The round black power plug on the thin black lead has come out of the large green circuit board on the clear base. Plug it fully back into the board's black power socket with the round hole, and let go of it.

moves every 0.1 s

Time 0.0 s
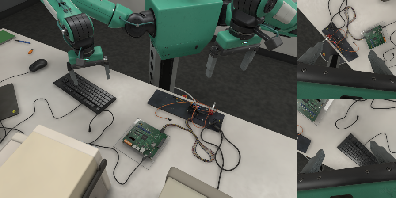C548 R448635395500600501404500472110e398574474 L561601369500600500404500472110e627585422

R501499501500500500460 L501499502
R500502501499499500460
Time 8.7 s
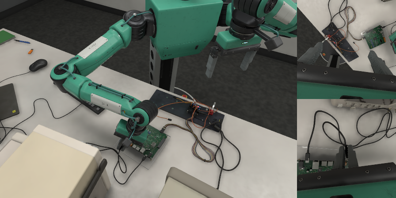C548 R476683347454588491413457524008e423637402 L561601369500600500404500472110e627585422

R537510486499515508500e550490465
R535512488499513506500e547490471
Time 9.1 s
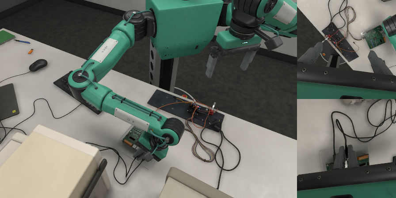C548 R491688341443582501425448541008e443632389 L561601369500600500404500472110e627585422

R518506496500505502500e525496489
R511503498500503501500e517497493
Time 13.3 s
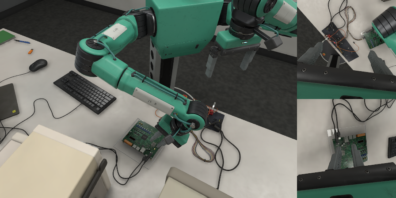C548 R508670349447584506427450546024e457597386 L561601369500600500404500472110e627585422

R503486506e504488502
hold
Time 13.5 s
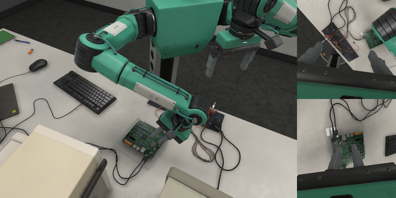C548 R508666350447584506427450546024e457594386 L561601369500600500404500472110e627585422

hold
hold
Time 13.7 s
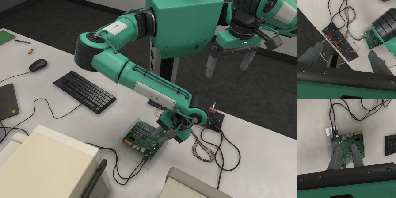C548 R508666350446584507427450546024e457594386 L561601369500600500404500472110e627585422

hold
hold
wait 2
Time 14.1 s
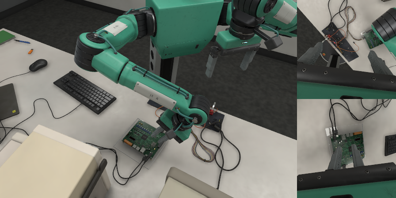C548 R508666350446584507427450546024e457594386 L561601369500600500404500472110e627585422

hold
hold
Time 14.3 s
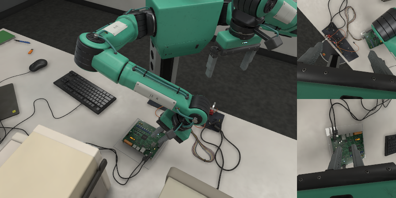C548 R508666350446584507427450546024e457594386 L561601369500600500404500472110e627585422

hold
hold
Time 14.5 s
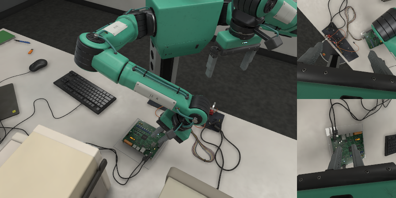C548 R508666350446584507427450546024e457594386 L561601369500600500404500472110e627585422

hold
hold
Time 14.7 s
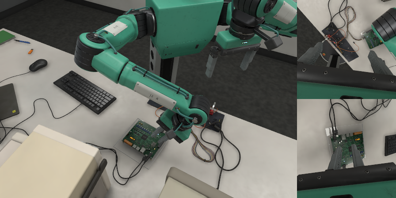C548 R508666350446584507427450546024e457594386 L561601369500600500404500472110e627585422

hold
hold
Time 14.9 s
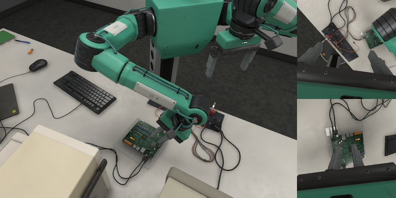C548 R508666350446584507427450546024e457594386 L561601369500600500404500472110e627585422

done
